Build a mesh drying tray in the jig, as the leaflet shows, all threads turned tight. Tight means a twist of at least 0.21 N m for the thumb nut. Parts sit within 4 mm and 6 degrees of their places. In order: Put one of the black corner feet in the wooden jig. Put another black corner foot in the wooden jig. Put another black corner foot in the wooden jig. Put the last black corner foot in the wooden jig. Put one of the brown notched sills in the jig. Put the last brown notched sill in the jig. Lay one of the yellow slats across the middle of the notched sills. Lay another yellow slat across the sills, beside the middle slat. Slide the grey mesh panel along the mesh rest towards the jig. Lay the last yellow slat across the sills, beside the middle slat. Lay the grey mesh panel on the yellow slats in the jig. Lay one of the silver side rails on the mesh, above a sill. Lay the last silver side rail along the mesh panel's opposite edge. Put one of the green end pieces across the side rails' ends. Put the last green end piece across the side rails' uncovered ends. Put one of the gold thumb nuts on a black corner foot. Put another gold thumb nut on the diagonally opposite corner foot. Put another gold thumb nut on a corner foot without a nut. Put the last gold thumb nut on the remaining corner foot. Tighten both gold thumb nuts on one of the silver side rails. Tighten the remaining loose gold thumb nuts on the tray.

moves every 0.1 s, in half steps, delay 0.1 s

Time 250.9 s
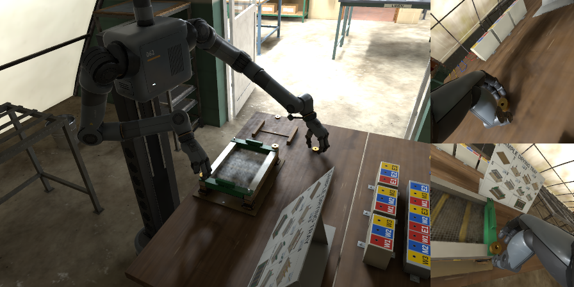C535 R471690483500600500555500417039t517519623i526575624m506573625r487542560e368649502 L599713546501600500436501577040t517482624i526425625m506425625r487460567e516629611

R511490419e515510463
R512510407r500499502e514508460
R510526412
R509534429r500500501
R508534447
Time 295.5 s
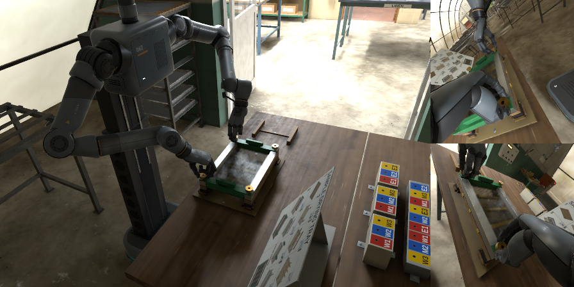C535 R472694484500600501600500505018t517530623i525563625m506565624r486543556e362634459 L506693548501600501538499593018t517470623i525435624m506436624r486457556e493609647

R498502496496608502500 L499500503502602504500
R496502495497606504500t501513496i499493498m500493497 L499500503502602504500t501486496i499508498m500507497
R494502496499606503500t499500500i500499500m500500501e559542616 L501500502501602502500t501500500i500501500m500501500
R495502498496560502500t499499500i500501500m500501500e539520543 Lt501501500i500499500m500499500
R496502497497474504500t499499500i500501500m500502500 L498500501502474499500t501502500i500499500
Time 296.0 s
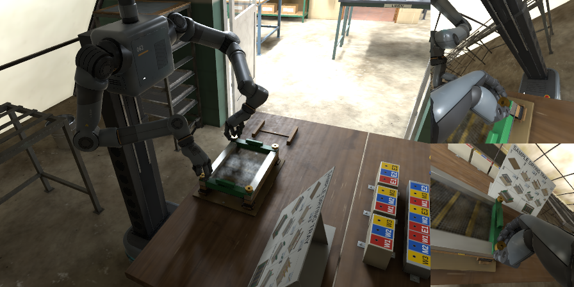C535 R472693484501600501558501419020t518528624i525564625m506565625r486543556e367652497 L506693548500600499597500523020t516471623i525434625m506435625r486457556e504613628

R495502498499414503500t499500500i500502500m500503500e454466398 L496500502502418499500t500502500i500498500m500499500
R496500500501396502500t499499500i500502500m500504500 L496500502502400499500t500502500i500498500m500498500
R499500503501392502500t499498500i500505500r500499504 L499500498502396499500t500503500i500497500m500497500
R502500504501392502500i500503499m500501500r500499505e497418352 L502500499499396498500i500499500m500497499
R504500503501394502500i500502499r500499505 L502500499497398499500m500499499e445498565
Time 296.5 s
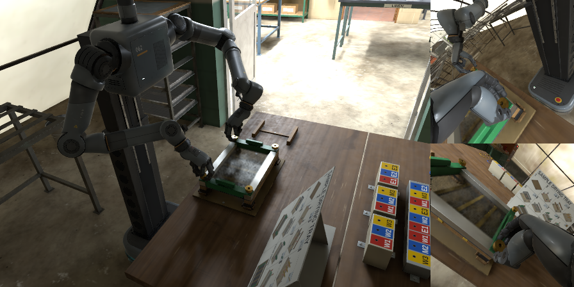C535 R472694484500600499595500469028t517525624i526569625m506570625r486542557e360643474 L506693549501600502567498575026t517474623i526431625m506431625r486457556e498610641

R501500502503400501500i500500499r500499505 L499500498497404499500r500501502e430526557
R498500501503406501500i500499500r500499505 L496498497497410499500m500501500
R499500498501408502500r500499504 L496496495497410499500r500501502e401572531
R500500496501408502500e590414429 L497496495497410499500i500501499
R500500496501406502500r500500501 L501498497498408496500r500501503
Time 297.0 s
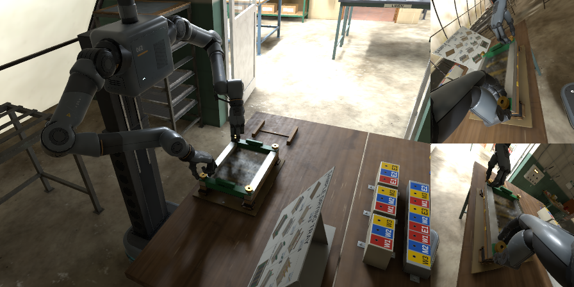C535 R472694485500600499582501557030t517524624i526570624m506570625r487540565e374617440 L506693548500600501485499599029t517476623i526431625m506430624r487458558e479619653

R501498497501404502500 L502498499498406496500r500501505
R500498500502400504500e582504495 L502496499498402496500i500499500r500501505
R499498503504396503500t500502500m500498500 L499496498499400498500t500499500m500501500r500501506
R499498503504392503500t500506500i500496500m500495500 L499498498499398498500t500496500i500505500m500505500
R501498502501392502500m500494500 L501498497501398497500i499509500
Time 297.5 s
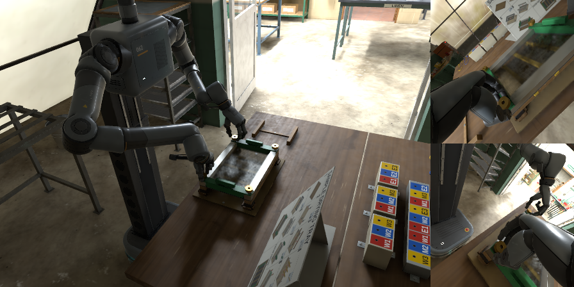C535 R472694484500600499506501600029t517524624i526570625m506569625r487540566e396612435 L506693549499600501415499552028t517476623i526431624m506431624r487459564e447644643

R503498501501424502500t500501500i500495500m500494500 L501498497501428497500t500496500i500503500m500505500
R501498502502466504500i500495500m500499499 L500498500499468498500t500501500i500497500m500505500
Rt500509498i500497499m500496498 Lt501492498i500503499m500503499r500500499
Rt502522493i499492497m500492496r500500497 Lt502481495i499510498m500507497r500500497
Rt503531489i499488496m500487495 Lt502482495i499510498m500506497
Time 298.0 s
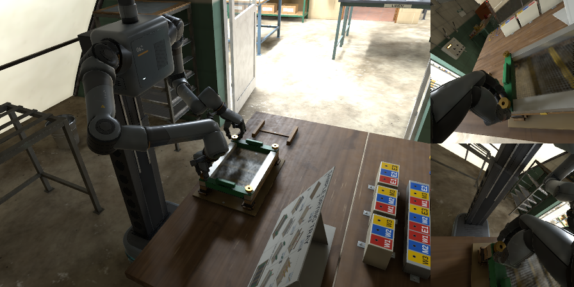C535 R472694484499600500454500589022t517526624i525565625m506564624r487540566e409614438 L506693549500600500400500503022t517474623i525433624m506436625r487460567e435652627

Rt503530489i499487496r500500497 Lr500500497
Ri499486495m500486494r500500497 Lt502480494i499511497m500508496r500500497
Rt503529488r500500497 Lt503479493m500509496r500500497
R499500503499512498500t503530488i499485495r500500497 L500500500500512500500t503478493i499513496m500510496r500500497
R498500501499552498500r500500497 L500500500500550500500r500500497e533478557
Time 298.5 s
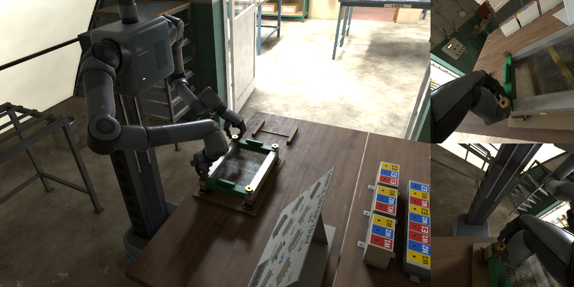C535 R472694484499600500454499589019t517529624i525565624m506563624r487541562e409614438 L506693548500600500400500503019t516472623i525435625m506437624r487460562e435652627

R498500501500590500500t504531487m500485493e426484481 L498500501500584500500
R498500501500604500500t505530488r500501498 L499502503498598501500t503476492i499513496m500511496r500499498
R500500500500604500500 L499502503499600503500t503472490i499515495m500512495r500499498
R499500498499604498500 L498502501501600502500t503469488i499517494m500513494e618410573
R500500500499600498500t506529489i499487496m500486494r500501499e410514515 L498502501499598503500m500514494r500499499
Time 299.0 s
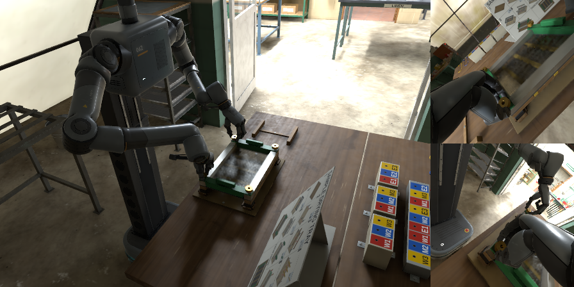C535 R472694484499600500527501596018t515529623i525565624m506564624r487541558e392611434 L506693548500600500427500568018t517471623i525435625m506437624r487459558e452640647

R500500500501596497500e407546537 L499502503499592503500
R500500500501592497500 L499502503499588503500r500499499
R498500501499592498500t505528490i499487496m500487495r500501499 L502502504499588503500
R500500500499594498500e425602606 L503502505501588502500e591432464
R499500498497596499500 L500502504501588502500t504471489i499516495m500513494
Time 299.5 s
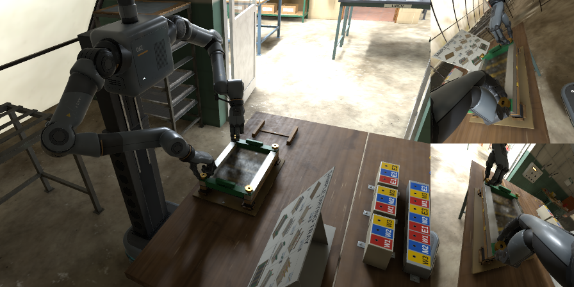C535 R472694484499600500588501547018t516529624i525565624m506564624r487542557e369623445 L506693548501600500497500600018t516471623i525435624m506437624r486458557e486613652

R497500499497602499500t505527490 L500500504502596504500
R499500498497606499500t505526490i499487496 L501500502502602504500
R499500498498608501500 L501500502500602504500
R496502497496608502500t502513496i499493498m500493497e538558633 L499500503501600502500t502485496i499508498m500507498
R496502497496606502500t499500500i500499500m500501500 L498500501501602502500t500501500i500501500m500501500
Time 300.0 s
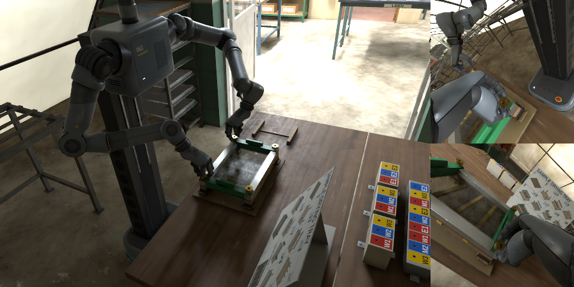C535 R472694484500600501585501448018t518529624i525565624m506563624r486543556e362648483 L506693548501600500581500558018t517470623i525435625m506436624r486458556e501611636

R497500499t499500500i500501500m500502500 L501500502501556502500i500499500m500499500
R497500499498474501500t499499500i500502500m500503500 L501500502502474499500t500501500i500499500
R497500499500414500500t499499500i500502500m500503500e450466402 L498500501501418497500t500501500i500498500m500498500
R498498501500394500500t499499499i500503500m500503500 L496500500501400497500t500502500i500497500m500499500
R501498502502392499500t500497499i500504499m500504500e471434360 L499500498500398500500t500504499m500498499
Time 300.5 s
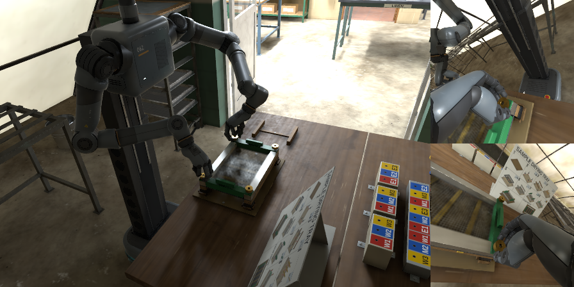C535 R472694484499600500576501435024t517526624i525568625m506566624r486543556e364650489 L506693549500600500589500545024t516473624i525433625m506433625r486458556e502612633

R504498503502392499500 L502502499500396500500m500498499
R504498503502394499500t500498500i500502500 L502502499499398498500t500502500e445498565
R502498504502400499500i500499500r500499503 L499498498497404499500e430526557
R499496503503404501500i500498500r500499505 L498496496496410497500m500501500
R500496500503406501500i500498500r500499505 L498496496496410497500t500499500e400572531
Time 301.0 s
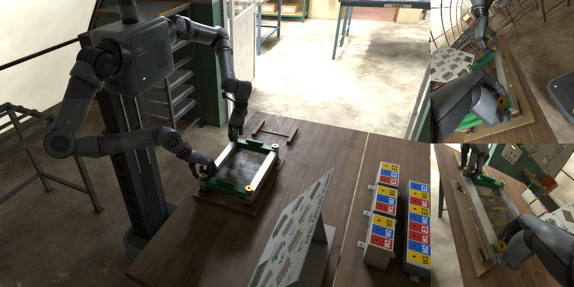C535 R472694484499600499597501525031t517523623i526572624m506570624r486543557e365629452 L506694549500600502518498598031t516477623i526430625m506429625r486458556e489612650

R501496497503408501500r500499505e585414429 L501496497496410497500m500505499
R501498497503408501500r500499505 L504498500498408496500
R501496502503404501500r500499504 L507498505501406497500m500508498
R502496504503400501500i500498500m500499500 L512500510501402497500m500510497
R503496505503396501500i500500501m500499500r500499502 L519500515503396496500t501500501i500503500m500509497r500501505
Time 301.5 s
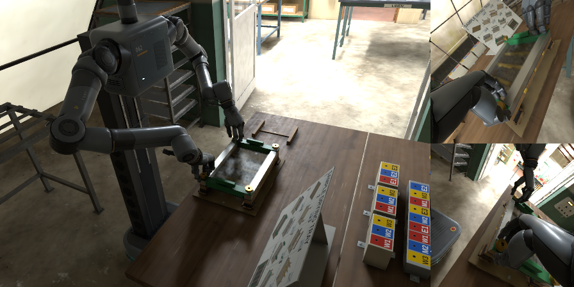C535 R471694483499600499543501590031t516523623i526572624m506571625r487541565e387610435 L504693546498600500440499580033t516476623i526430625m506423626r486458556e459635650

R504498507501394502500t500506500i500501500m500499500 L521500525505392496500t501495501i499507500m500512498r500502511
R504498507499394503500t500503500i500499500m500498499 L524500535506390495500t501491500m500516498
R503496510499424503500t501509498i500494499m500493498r500500499 L522502545506416495500t500495500i499506500
R505494515500466500500t502518494i499488497m500487496r500500497 L504498522498462496500t500495500m500502499r500500501
R498498505t503528489i499484495m500484494 L501498506t499492497i500505498m500504497r500500499
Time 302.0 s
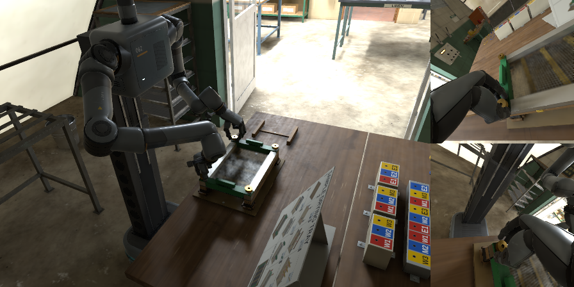C535 R472694484499600500456500590026t517528623i526570625m506570624r487540567e409614438 L506693548499600500400499507020t518472624i525437625m506434626r487460567e435652628

R494500496t503527490i499486496m500488496r500500497 L497498495502498499500t500479493i499512495m500507496r500500497
R494498496t503527489i499486496r500500497 L499498494t501474490i499516494m500512495
R498498501500502500500t503524491i499487496m500492497r500500497 Lt502476492i499515495m500511496r500500497
Rt504526490i499485496m500490496r500500497 Lt504473490i499516495m500512495r500500497
Rm500489496r500500497 Lm500512495r500500497
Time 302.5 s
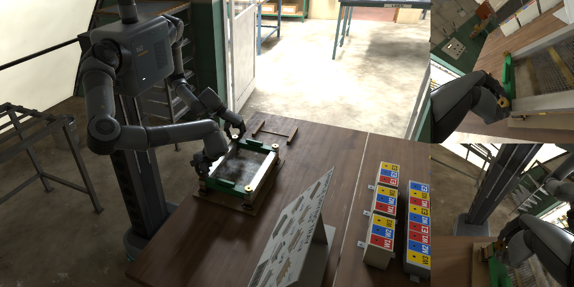C535 R472694484500600500453500588019t516531622i525568624m506565623r487540562e409614438 L506694548500600501400500502019t516471623i525436625m506436624r487460564e435652626

Rt504527489 Lr500500497
Rm500490496r500501498 L498496501r500500497
hold
R499498503 L499496503r500499497
Rr500501498
